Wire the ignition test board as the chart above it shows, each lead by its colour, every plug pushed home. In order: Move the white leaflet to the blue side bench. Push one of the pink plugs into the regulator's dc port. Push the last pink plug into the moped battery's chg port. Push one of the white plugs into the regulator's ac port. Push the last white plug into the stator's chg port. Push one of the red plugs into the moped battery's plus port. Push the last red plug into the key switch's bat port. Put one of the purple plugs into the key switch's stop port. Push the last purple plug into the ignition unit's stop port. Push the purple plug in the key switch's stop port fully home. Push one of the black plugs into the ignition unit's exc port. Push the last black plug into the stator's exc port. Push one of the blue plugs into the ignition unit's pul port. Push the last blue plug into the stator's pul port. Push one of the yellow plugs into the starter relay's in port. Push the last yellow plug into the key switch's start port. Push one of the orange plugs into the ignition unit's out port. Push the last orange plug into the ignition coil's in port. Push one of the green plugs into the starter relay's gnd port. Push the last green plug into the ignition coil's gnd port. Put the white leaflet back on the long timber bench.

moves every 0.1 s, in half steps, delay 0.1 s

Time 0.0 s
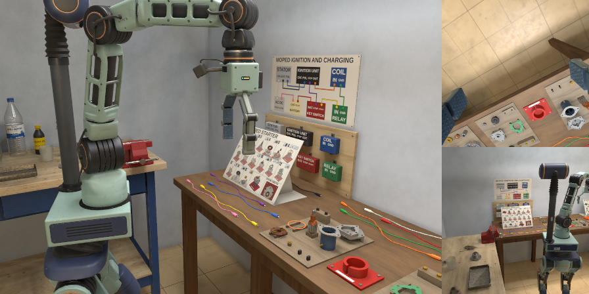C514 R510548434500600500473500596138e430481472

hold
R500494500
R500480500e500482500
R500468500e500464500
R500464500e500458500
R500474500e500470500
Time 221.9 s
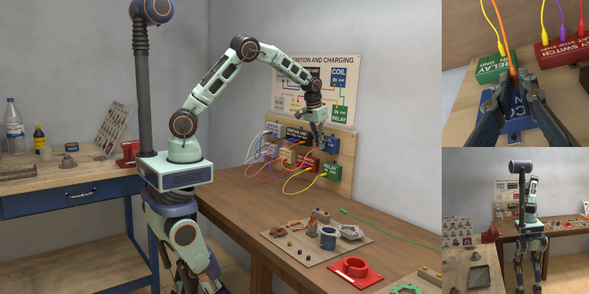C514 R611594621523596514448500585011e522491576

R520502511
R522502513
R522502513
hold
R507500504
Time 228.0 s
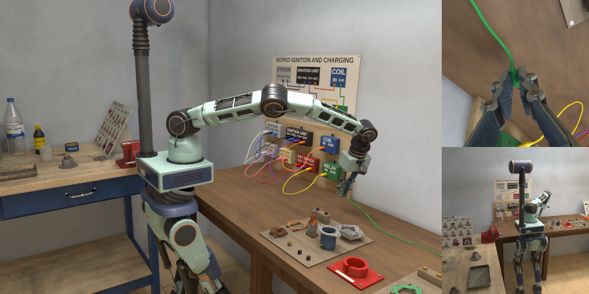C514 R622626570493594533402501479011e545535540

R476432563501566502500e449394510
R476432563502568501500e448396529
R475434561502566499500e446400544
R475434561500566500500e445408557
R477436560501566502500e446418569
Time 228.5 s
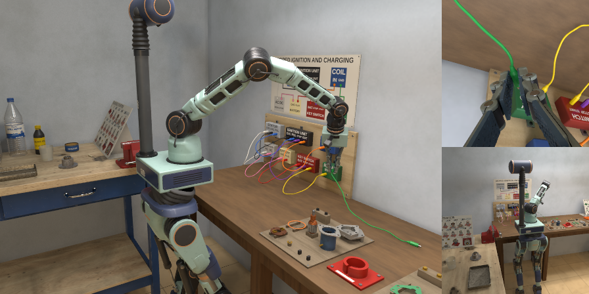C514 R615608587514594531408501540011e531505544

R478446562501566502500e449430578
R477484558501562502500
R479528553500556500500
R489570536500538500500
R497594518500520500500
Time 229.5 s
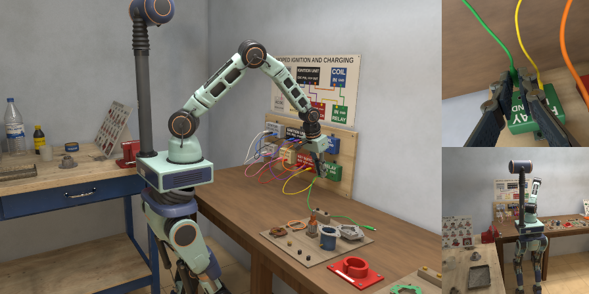C514 R610621604529594518448500586011e528496569

hold
hold
hold
R511508503
R524514506
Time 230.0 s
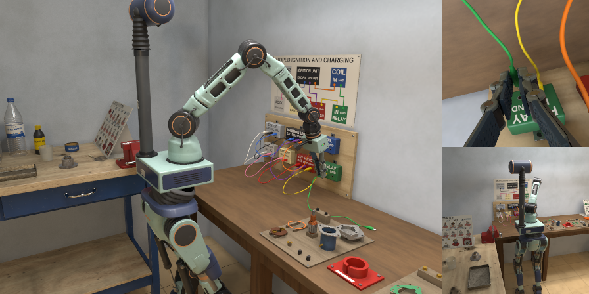C514 R610621604529594517448500586011e528496569

R531514508
R530510511
R524506510
R517502510
R512500507
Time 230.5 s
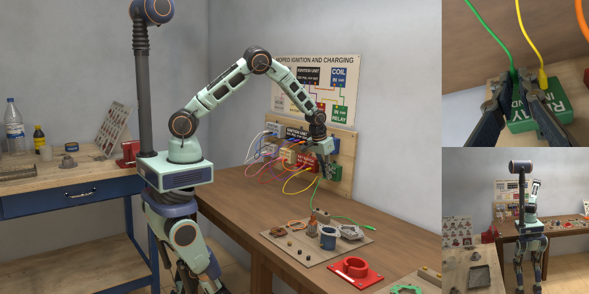C514 R617624606529594517448500585011e533502570

R510500506
R512500505
R510498508
hold
R507500504
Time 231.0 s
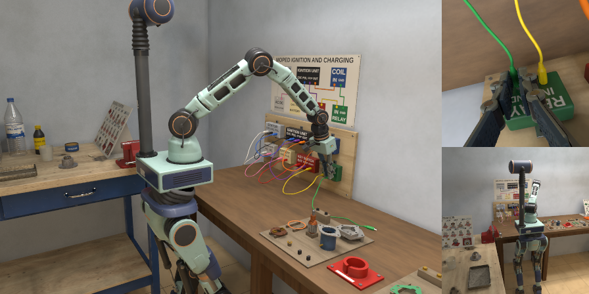C514 R619624607528594517448500586011e535503571

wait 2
R510500506
R513500509
R518500512
R520500513
R520498513
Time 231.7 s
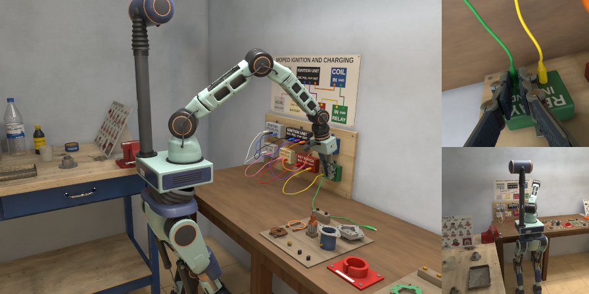C514 R619624608528595517448500586011e535504572

R518496512
R512496507
R505496505
R502496501
R501496502
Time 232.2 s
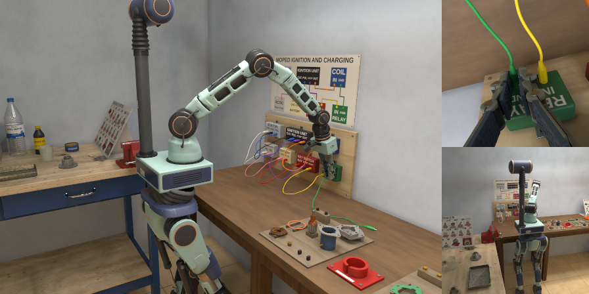C514 R620624608527595517448500585011e536504572

hold
hold
R505494503499500502500
R510494506496500507500
R515494510497500505500
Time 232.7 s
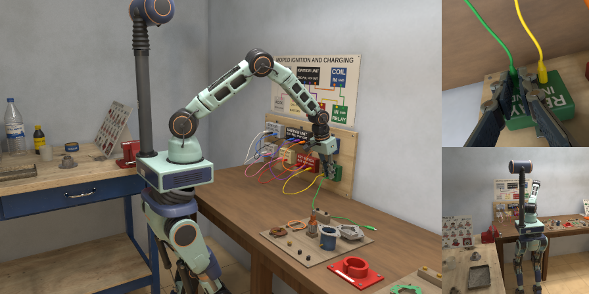C514 R620624608528595517448500586011e536504572

R520496513
hold
hold
R505496503502500493500
R498498499504500491500
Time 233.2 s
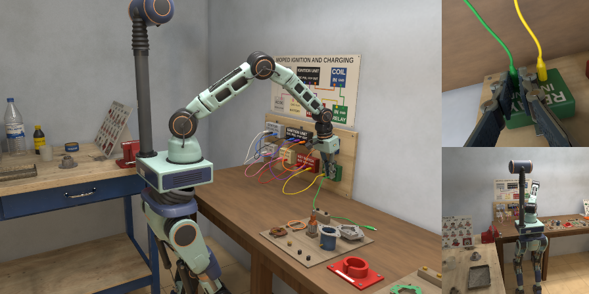C514 R621624609523596514448500586011e537507574

R495498497506500490500
R493498496505500495500
hold
hold
R493498496500500500510
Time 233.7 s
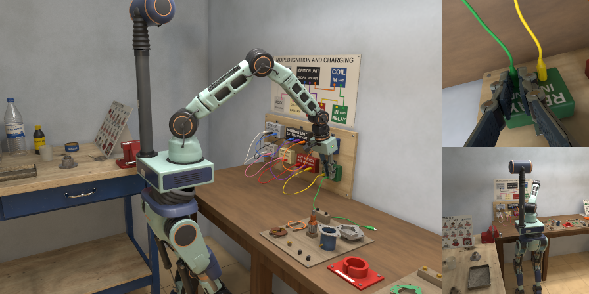C514 R621624609529594518448500586011e535504572

hold
R495498497
R500500500
R498498499
R483476490
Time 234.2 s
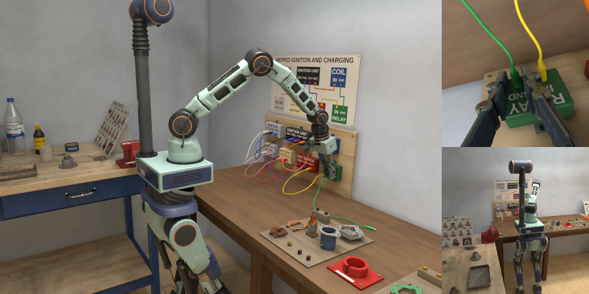C514 R620624608529594518448500586021e535503572

R468450482
R454422477
R451402474
R476398459499502502500
R505412436499510504500
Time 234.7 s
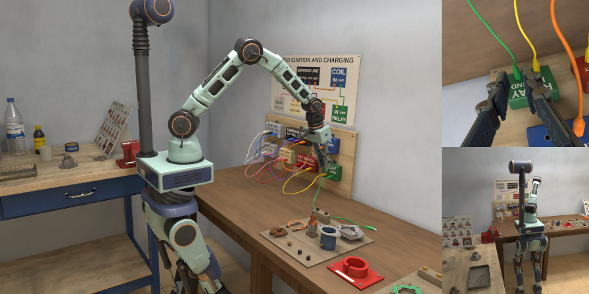C514 R611608603530594518448500586021e522491568

R532452411499526504500
R542494389499540504500
R545528384499550502500
R544548386499556502500
R540560389499560502500
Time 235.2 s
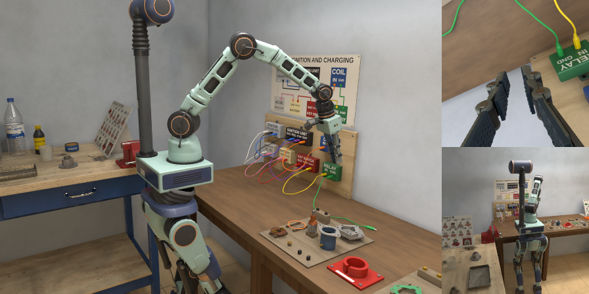C514 R618599579531595509474500596021e520490564

R539564392499562502500
R539564394498562501500e553554498
R539564394498560501500e555562495
R537564392501560502500
R534558406501556502500
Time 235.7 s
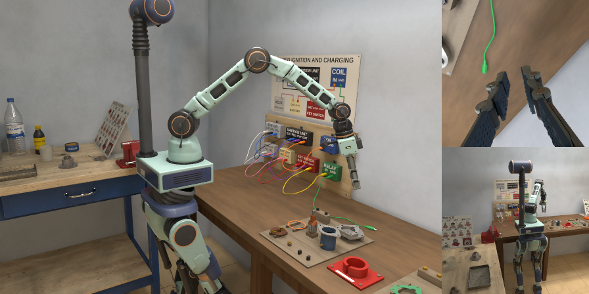C514 R629615549527596491530500595021e534504563

R527546424498544501500
R519534447498530499500
R509516473499516498500
R504506491
hold
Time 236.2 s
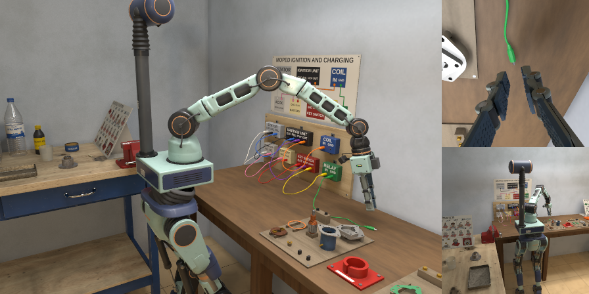C514 R635626532521596484561500579021e544518561

hold
R500518500500502500500
R498538499
R498558501500502500500
R500566500498502499500
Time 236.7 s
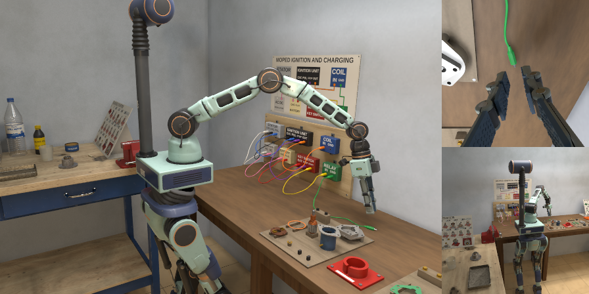C514 R635630531521596483562500578021e545521561

R500560500
R499544498500502500500
R499528498
R499520498
R500510500
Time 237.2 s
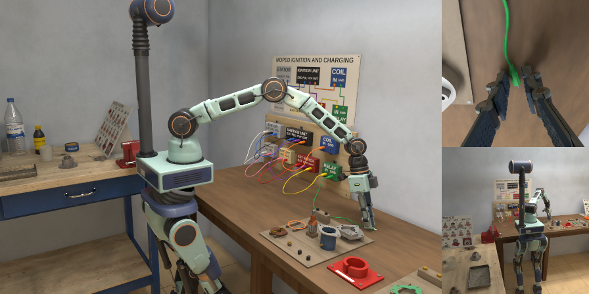C514 R635644531521596482564500577021e549529561

R500506500
R500506500500500500479
hold
hold
hold
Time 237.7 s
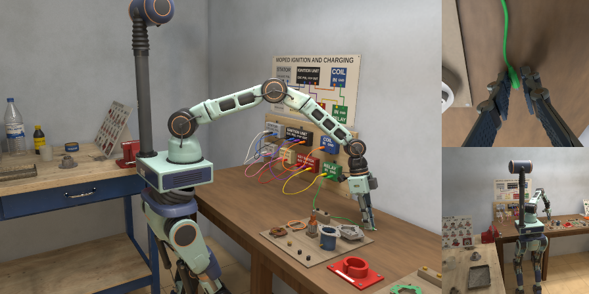C514 R635645532522596483563500577014e549529561

hold
hold
hold
hold
R496476501500498500500
R493444506500494500500
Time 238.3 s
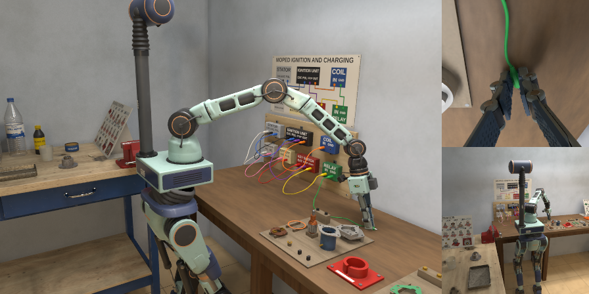C514 R635645531521596483563500577011e549529561

R483412529500484500500
R469404554501470502500
R457410576501458502500
R449424587501450502500
R447430593501446502500
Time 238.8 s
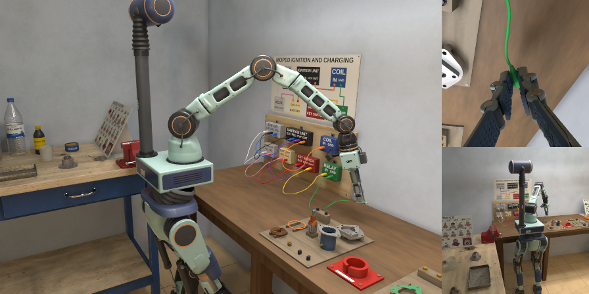C514 R628624542526596487546500589011e538509563

R446430598501446502500
R444432598501444502500
R443432596501444504500
R445432596501446504500
R446432598501446502500
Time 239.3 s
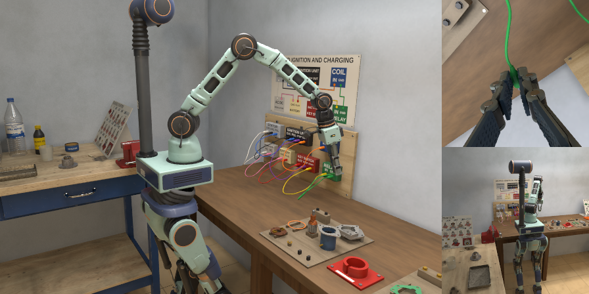C514 R614605567529596500497501600011e520490565

R451438602501446502500
R459444607501450502500
R483466612501462502500e494496510
R505486611502474501500e521510517
R520502588e533518522
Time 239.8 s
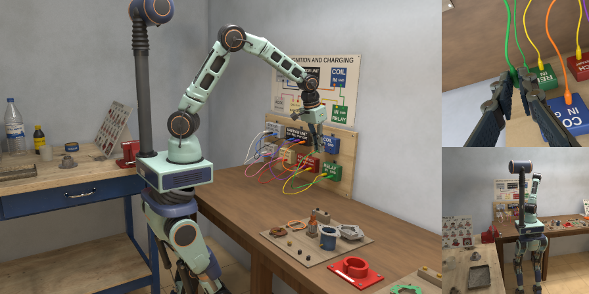C514 R603590598525596513451501587011e510482567

R521508561502496499500
R513506532
R505502511
R502498499500500500500
hold
